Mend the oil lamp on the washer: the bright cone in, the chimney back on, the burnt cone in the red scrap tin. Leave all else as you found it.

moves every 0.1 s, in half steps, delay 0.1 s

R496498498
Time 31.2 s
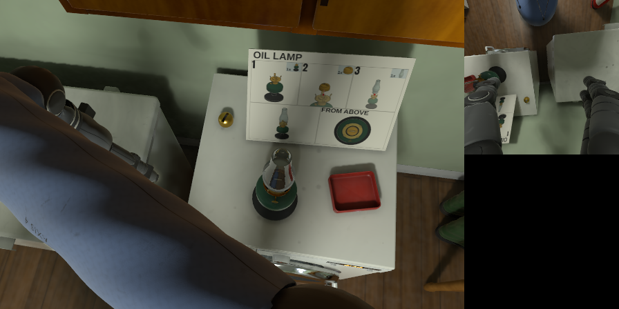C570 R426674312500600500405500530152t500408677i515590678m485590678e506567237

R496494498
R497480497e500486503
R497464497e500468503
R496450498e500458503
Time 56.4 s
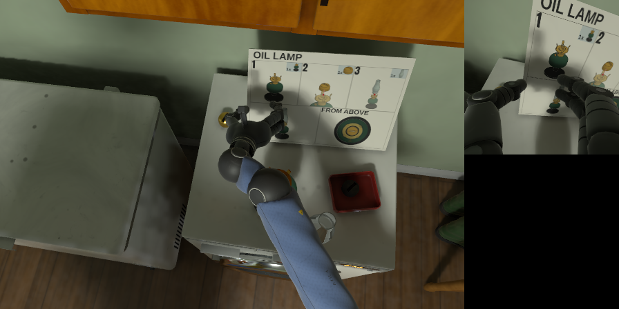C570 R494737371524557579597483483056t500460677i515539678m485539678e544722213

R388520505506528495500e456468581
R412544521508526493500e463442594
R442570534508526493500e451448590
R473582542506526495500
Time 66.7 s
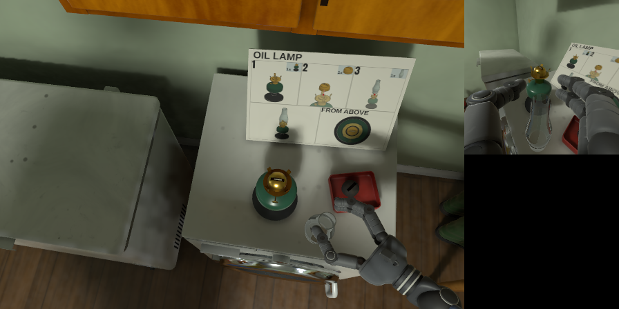C570 R540722293429518568570500572058t500459677i515540678m485540678e597669124

hold
hold
R496498498
hold
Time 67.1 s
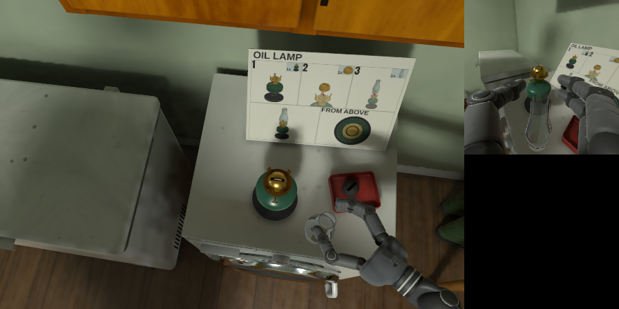C570 R540722293430518569570500571058t500459677i515540678m485540678e597669123

R496498498
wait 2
R497520497t500502500i500498500m500498500
R497542497t500504499i500497499m500497499
R497560500t500501500i500499500m500499500
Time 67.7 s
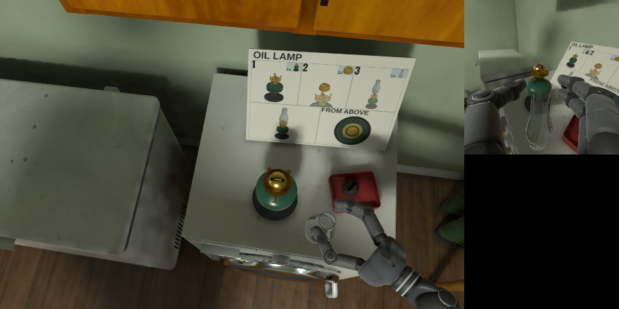C570 R540726292430518569570500572056t500460677i515538678m485538678e596671124

R498562501t500501500i500499500m500499500
R499550498
R497532497
R497514497500500500500
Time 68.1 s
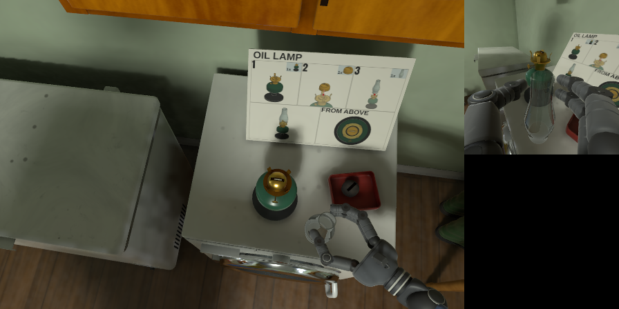C570 R540738293430518569570500572054t500461677i515538678m485538678e595677126

R496502498
hold
Rt500504500i500496500m500496500
Rt500505500i500495500m500495500
Rt500505500i500495500m500495500
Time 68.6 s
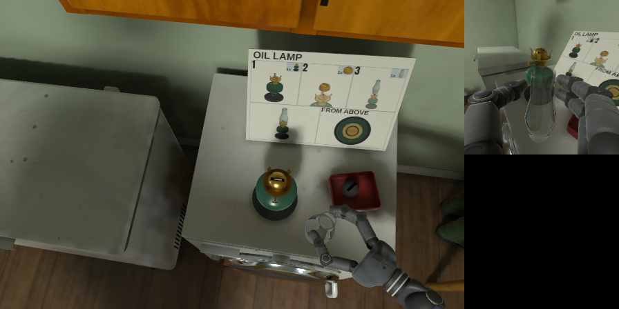C570 R540738293429517569570500572050t500463677i515536678m485536678e594678126

Rt500505500i500495500m500495500
Rt500505500i500495500m500495500
Rt500501500i500495500m500500499
Rt500501500i500499500m500498500
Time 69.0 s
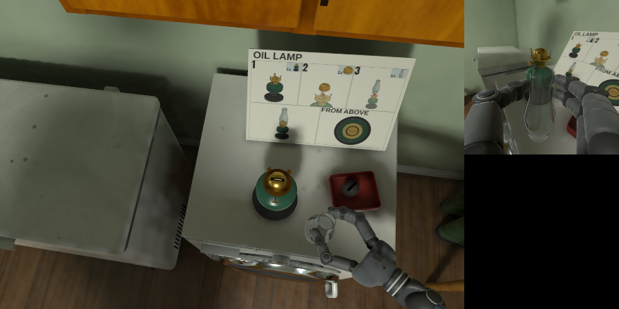C570 R540738293429517569570500572042t500467677i515530678m485533678e594677126

Rt500506498i500497499m500495499
Rt500511497i500494498m500491498
Rt500514496i500491497m500489497
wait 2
R497480500
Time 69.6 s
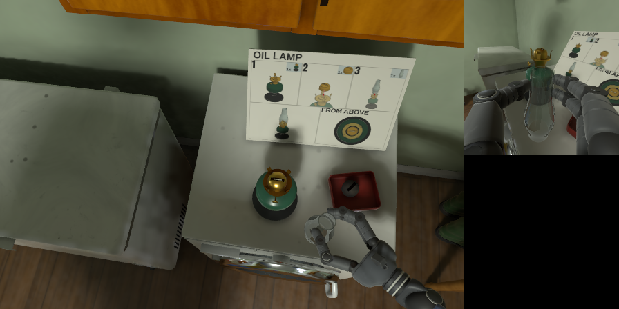C570 R540738293429517569570500572039t500469676i515529678m485532678e594677126

R497460500500496500500
R497432500500490500500
R500412500500484500500e510468515
R500396500500480500500e513464524
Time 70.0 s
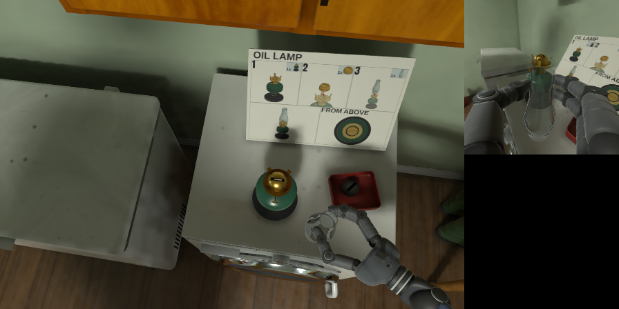C570 R540729293426517565566500575039t500469676i515529678m485532678e596673127

R498386501500476500500
R498382501500476500500
R498380504500476500500
R491382508500474500500
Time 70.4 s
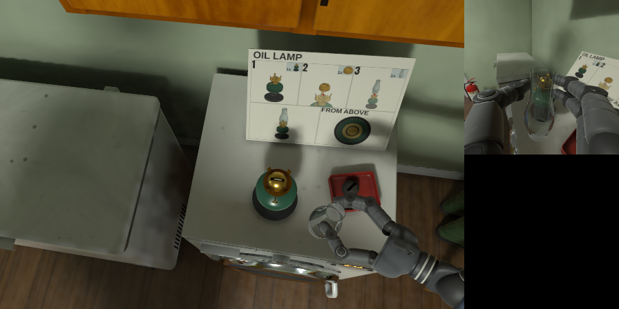C570 R540706293417517553554500584039t500469676i515529678m485532678e598666133

R480388517500474500500
R459406538500474500500e493518602
R439428558500476500500e484542634
R423456573498474501500e474538653
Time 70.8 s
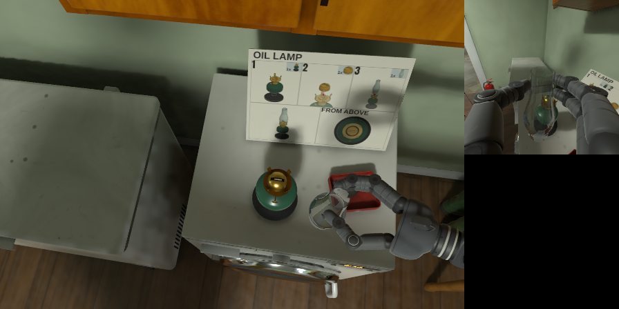C570 R535685298409518537538500593039t500469676i515529678m485532678e597669152

R415478577500474500500
R414492578500476500500
R420500570500478500500
R443514547499486498500
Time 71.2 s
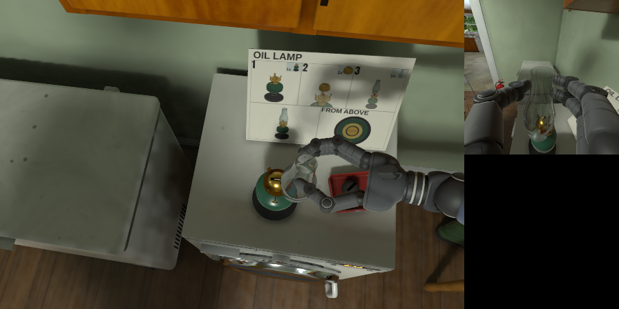C570 R518681314404517521521500598039t500469676i515529678m485532678e590671183

R469526522500494497500
R490522504502498499500
hold
hold
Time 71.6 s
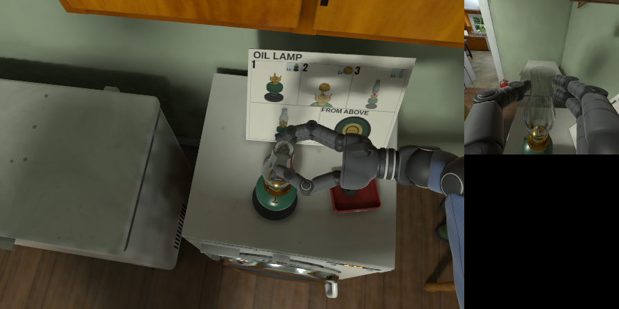C570 R513686319403517516516500599039t500469676i515529678m485532678e588671188

hold
hold
hold
R499510498
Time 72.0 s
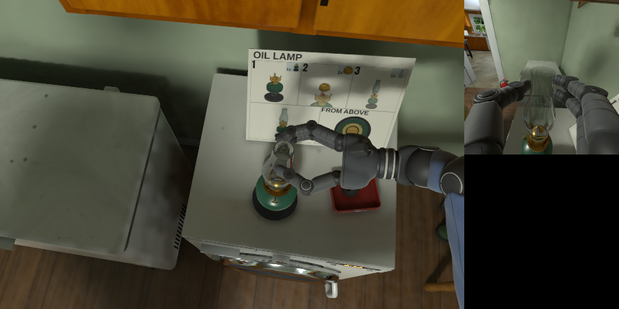C570 R512686319403517516516500599039t500469676i515529678m485532678e588671189

R503524497
R500532497
R497530497
R496528498
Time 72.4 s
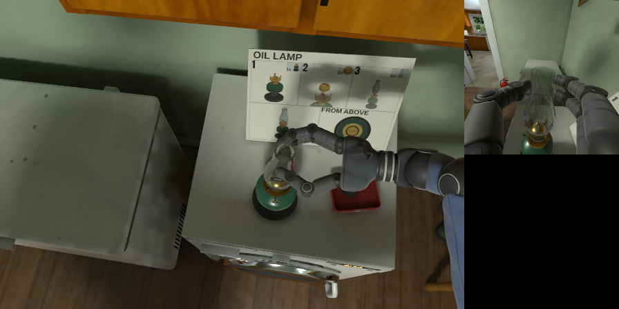C570 R513691319403517516516500599039t500469676i515529678m485532678e588673189

R496522498
R496512498
hold
hold
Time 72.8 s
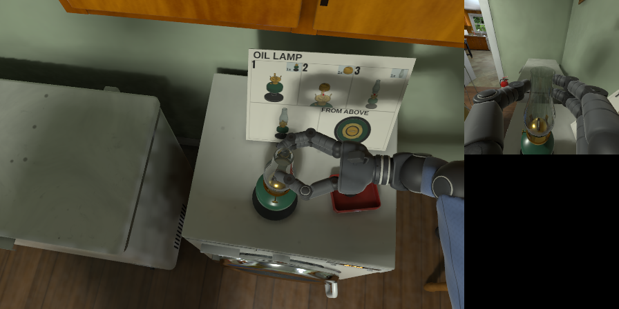C570 R513695319403517516516500599039t500469676i515529678m485532678e587674189

Rt500506498i500496499m500495499
Rt500499500i500499500m500499500
Rt500498500i500501500m500501500
Rt500498500i500503500m500503500
Rt500497500i500504500m500504500
